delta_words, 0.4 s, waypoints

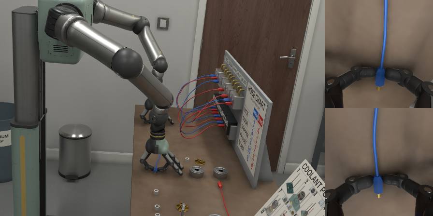R 50 818 1501, 5 100 -2, 100 -5 -5, 13, tips 0 -17 128, 23 103 129, 0 13 131, -23 100 132. L 24 820 2001, 3 100 3, -96 4 -28, 10, tips 0 17 127, 23 -100 131, 0 -11 129, -23 -102 130. Base. Camera 818, 3 34 94, 100 -9 0

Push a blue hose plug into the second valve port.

R right 1 down 3 near 1 tipaway 0 close 13t500517490i500490508m500476482r500491507 L right 2 down 2 away 1 tipaway 0 close 10t500483491i500509507m500523486r500510508 B500500500
